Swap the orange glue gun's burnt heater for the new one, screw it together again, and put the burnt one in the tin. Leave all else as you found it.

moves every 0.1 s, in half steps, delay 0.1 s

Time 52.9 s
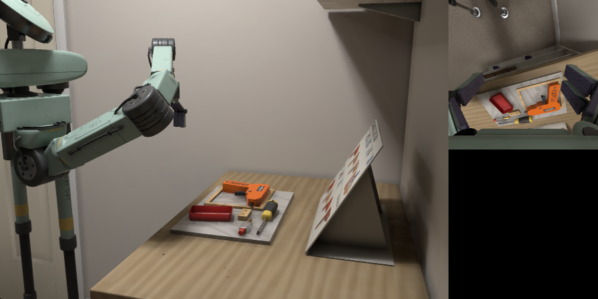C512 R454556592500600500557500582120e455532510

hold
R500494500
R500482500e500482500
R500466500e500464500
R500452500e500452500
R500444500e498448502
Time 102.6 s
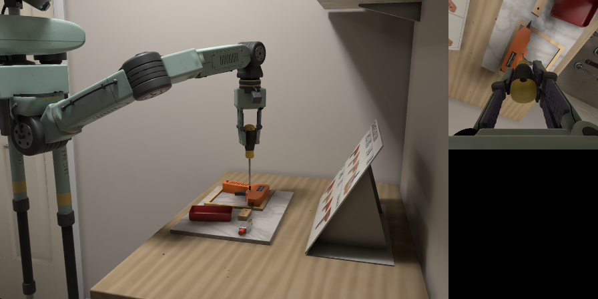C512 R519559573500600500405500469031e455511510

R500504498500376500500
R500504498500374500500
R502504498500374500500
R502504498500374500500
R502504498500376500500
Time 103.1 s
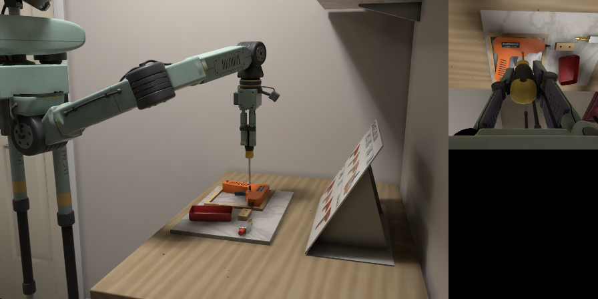C512 R519559572500600500483500401031e457517509

R502504500500376500500
R504504499500376500500
R504504499500376500500
R502504500500376500500
R502504502500376500500
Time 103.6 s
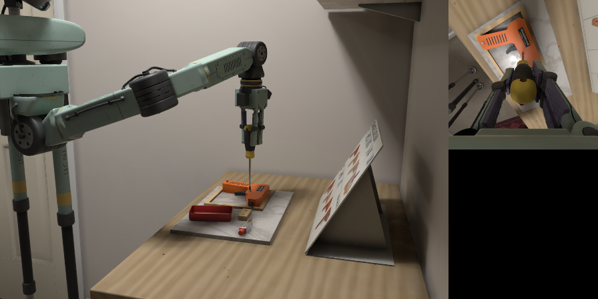C512 R519559572500600500579500439031e459521509

R502504502500374500500
R502504502500374500500e500500502
R500504502500378500500
R500504502500376500500
R500504502500374500500
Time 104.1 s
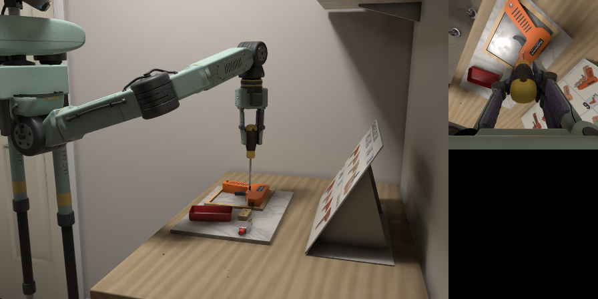C512 R520559573500600500591500542031e459522510

R500504500500376500500e500498498
R500504500500376500500e495490497
R500502500500382500500
R500492500500424500500
R500484500500476500500
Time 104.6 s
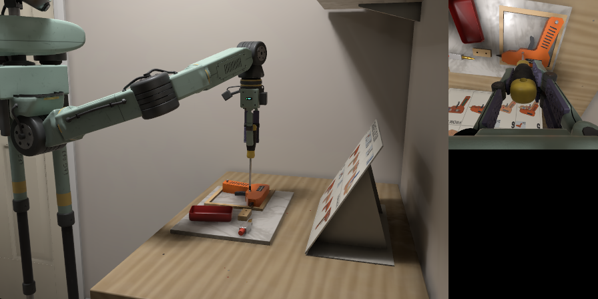C512 R519559573500600500509500600031e459522510

R500484500500542500500
R500492500500592500500
R502498500500618500500
R502500498500622500500
R502498498500624500500
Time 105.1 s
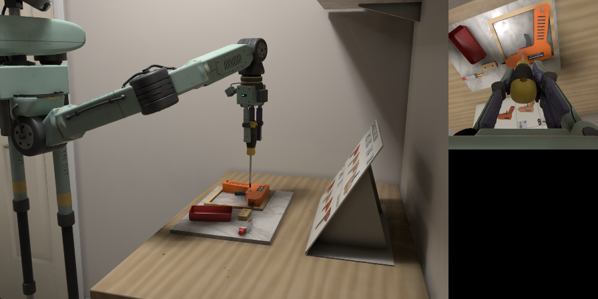C512 R520557573500600500554500584031e459520510

R500498498502622500500
R500500498502622500500
R500500498500622500500e496492499
R500498498500620500500
R498500500500622500500
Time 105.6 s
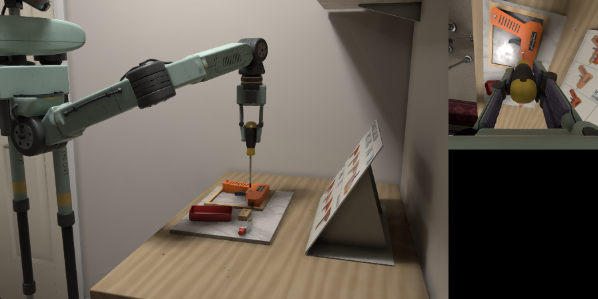C512 R520557572500600500598500480031e457516510

R498500498500622500500
R498500500500622500500
R498498500500622500500
R498498500500620500500e496492499
R498498500500624500500e500500498
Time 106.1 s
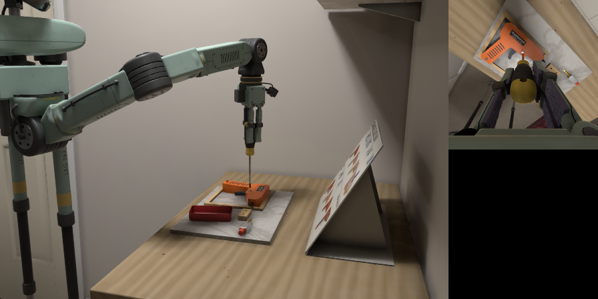C512 R519557572500600500527500404031e455512510

R498500500502622500500
R498502500500624500500e496494501
R498500502500622500500e500502500
R500500502500622500500e504508501
R500498502500622500500
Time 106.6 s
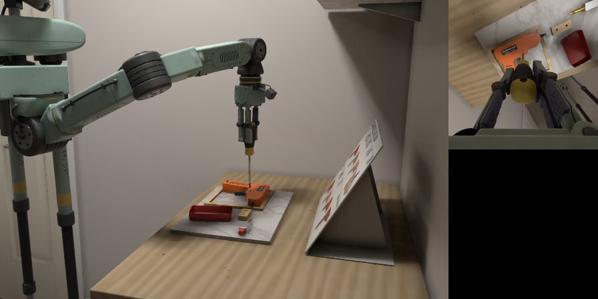C512 R519557572500600500436500423031e455511510

R500500502500622500500e502504502
R500500502500614500500
R500512500500574500500
R500518500
R500514500500506500500
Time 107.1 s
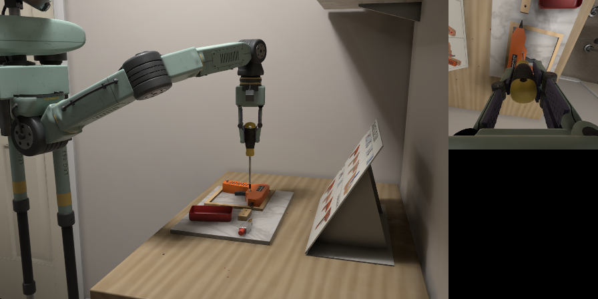C512 R519558573500600500400500508031e455511511

hold
hold
R500504500
R500504500500492500500
R500504498500450500500
R500504498500406502500
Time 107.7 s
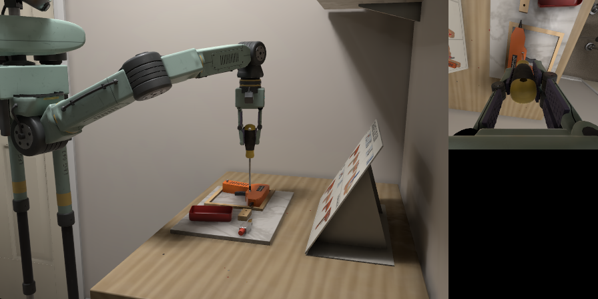C512 R519559573500600500401500511031e455511510

R500504498500382502500
R500504498500378500500
R500504498500376500500
R502504498500376500500
R502504498500378502500
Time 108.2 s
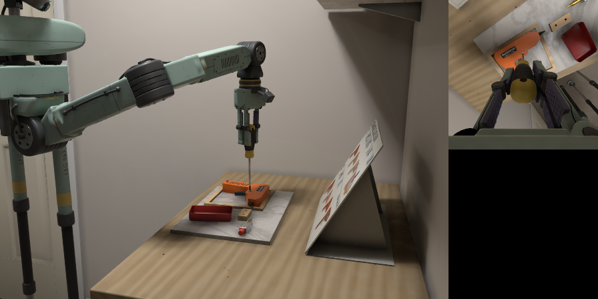C512 R519559572500600500435500424031e457516509

R502504500500376500500e512530500
R502504500500376500500
R502504500500374500500
R502504500500376500500
R502504500500376500500
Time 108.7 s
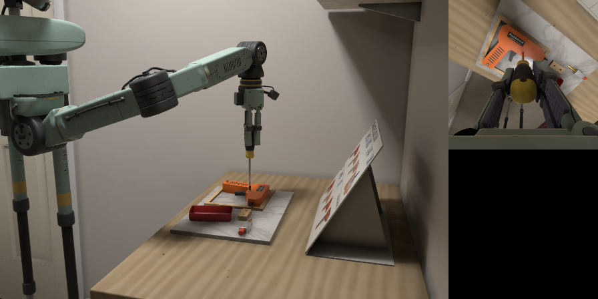C512 R519559572500600500526500403031e459522509

R502504500500376500500
R502504500500378500500e498494500
R502504502500376500500
R502504502500378500500
R500504502500374500500
